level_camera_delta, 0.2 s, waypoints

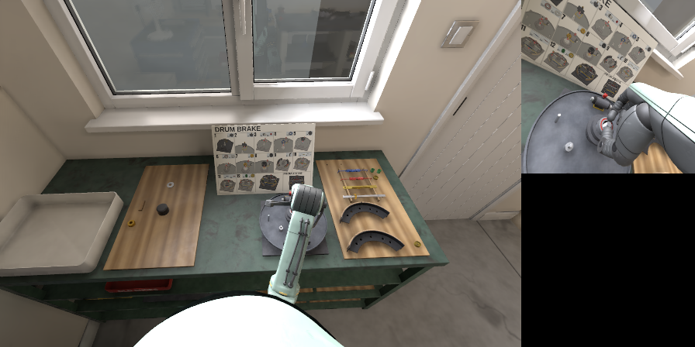R 127 696 447, 1 100 -3, 23 3 97, 6, tips 23 38 128, 24 72 130, 8 52 90, -13 48 80. Base. Head -14 48. Camera 804, 0 74 67, 100 0 0

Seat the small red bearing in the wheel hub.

R500510499500500500499t500502500i500500501m500500500r500500499 B500500500
